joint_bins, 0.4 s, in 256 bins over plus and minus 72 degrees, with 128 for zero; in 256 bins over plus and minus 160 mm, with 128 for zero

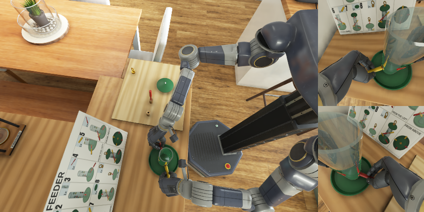R joints 16 68 -88 80 55 -59 68, 519 67 39, -25 33 -91, 97 14 -21, 5, tips 13 36 124, 20 55 125, 4 58 125, -12 51 122, -28 53 109. L joints 55 32 -59 101 34 -84 36, 497 197 40, -11 -40 -91, -96 -21 21, 7, tips 13 -35 124, 20 -57 125, 3 -58 125, -12 -52 122, -28 -54 109. Torso joints 573. Base. Camera 560 207 829, -7 -42 -91, -99 10 3

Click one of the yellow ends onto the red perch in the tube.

127 128 128 128 128 128 129 0 129 131 127 128 127 127 128 127 128 128 128 128 128 128 128 129 127 127 128 128 129 131 0 129 125 127 128 130 127 128 129 127 128 128 128 128 128 128 128 128 128 128
